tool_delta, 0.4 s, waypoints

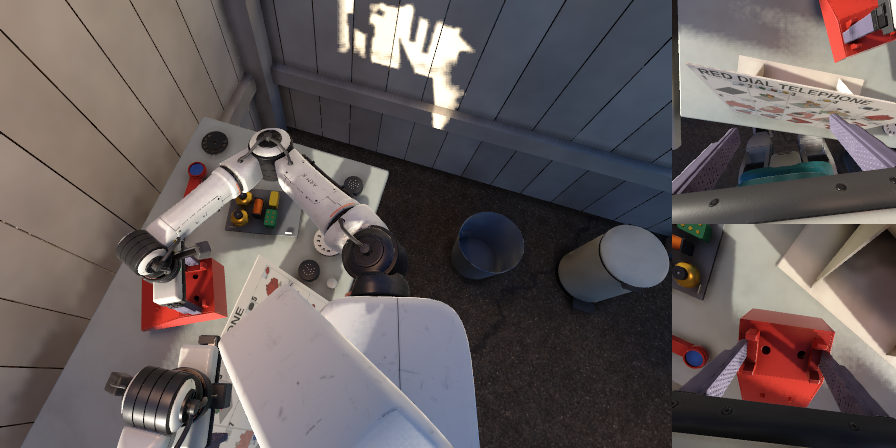R -336 901 196, 0 100 -1, 17 0 -99, 101. L -201 740 -22, 0 100 0, 3 0 100, 128. Base. Camera 1058, -1 93 36, 100 1 0

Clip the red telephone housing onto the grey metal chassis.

R516469473500500436490 L500500500 B500500500
